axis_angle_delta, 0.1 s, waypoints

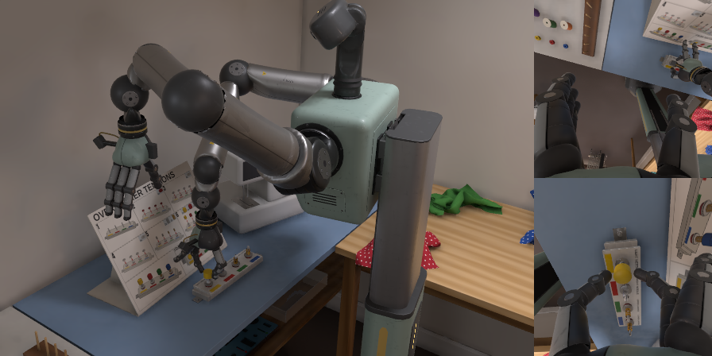R 396 69 73, 0 0 -100, 97 -23 0, 32, tips 0 -26 145, 23 100 132, 0 24 147, -23 102 129. L 409 341 428, 0 0 -100, 0 -100 0, 126, tips 0 76 145, 23 -74 147, 0 -74 147, -23 -74 147. Base. Camera -324 1325 1047, 36 -83 -43, -91 -41 2

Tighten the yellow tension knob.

right position: 0.0 0.0 0.0; rotation: 0.00 0.01 -1.00 0.3; gripper: 2.9; thumb: 0.0 0.2 0.0; index: 0.0 0.4 -0.4; middle: 0.0 -0.2 0.0; ring: 0.0 0.0 0.0
left position: 0.0 0.0 0.0; rotation: 0.79 -0.61 0.01 0.1
base: 0.0 0.0 0.0
